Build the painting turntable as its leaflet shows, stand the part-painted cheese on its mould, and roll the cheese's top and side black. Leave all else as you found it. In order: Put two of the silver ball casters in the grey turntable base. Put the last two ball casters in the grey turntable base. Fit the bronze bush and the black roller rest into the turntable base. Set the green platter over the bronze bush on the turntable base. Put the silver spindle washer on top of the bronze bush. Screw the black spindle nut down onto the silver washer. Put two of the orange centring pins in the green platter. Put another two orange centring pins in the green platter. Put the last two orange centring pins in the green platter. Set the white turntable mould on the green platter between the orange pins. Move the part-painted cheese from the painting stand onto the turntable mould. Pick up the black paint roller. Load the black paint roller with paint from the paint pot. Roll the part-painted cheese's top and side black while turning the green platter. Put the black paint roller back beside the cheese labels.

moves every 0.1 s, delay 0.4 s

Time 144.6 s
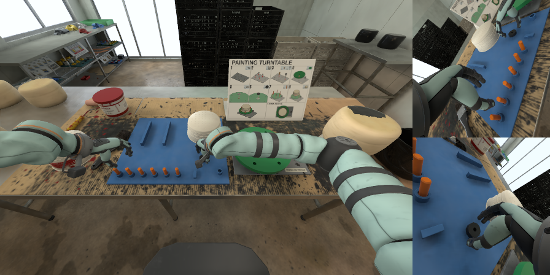C547 R499618330500600500453500588047t513509605i520570606m505570605e584573299 L431597314500600500452500412040t513487605i520434605m505434605e371528244 E500540

Rt500503500i500498500m500497500
R501499500500499500500t500505500i500496500m500495500
Ri500495500m500495500
R501498499500499500500t500504500i500495500m500495500
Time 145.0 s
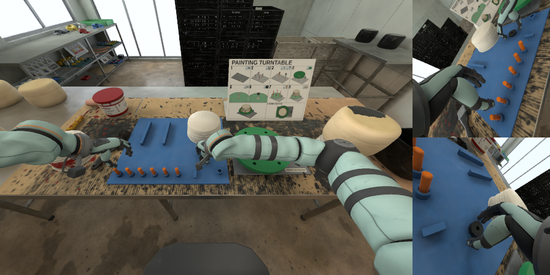C547 R499619330500600500453500588047t513509605i520570606m505570605e584573299 L431597314500600500452500412040t513487605i520434605m505434605e371528244 E500540

R501498499500498500500t500504500i500495500m500495500
Rt500504500i500494500m500495500
R501498499501498500500t500504500i500494500m500495500
Rt500504500i500494500m500495500
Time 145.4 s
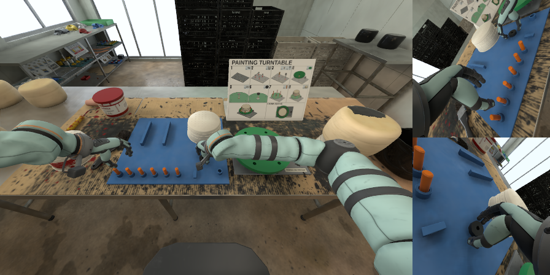C547 R499619330500600500452500588040t513513605i520566606m505566605e584573299 L431597314500600500452500412040t513487605i520434605m505434605e371528244 E500540

R501499499500499500500t499500500i500498500m500495500
R501499499500498500500m500495500
R501497499t500505499i499496499m500499499
R504491499t501510498i499495499m500499499
